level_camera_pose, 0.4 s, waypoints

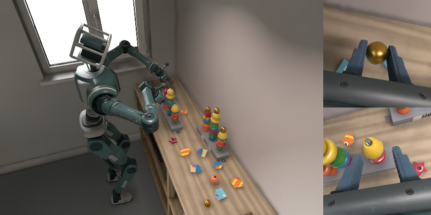R 21 914 1187, 67 72 20, 28 0 -96, 49. L 57 1008 1592, 67 72 19, 26 0 -96, 32. Base. Camera 1166, -2 63 78, 100 3 0
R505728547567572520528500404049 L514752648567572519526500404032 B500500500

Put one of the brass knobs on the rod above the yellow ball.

R516739513569572506508501400049 L510740627567572517525500403000
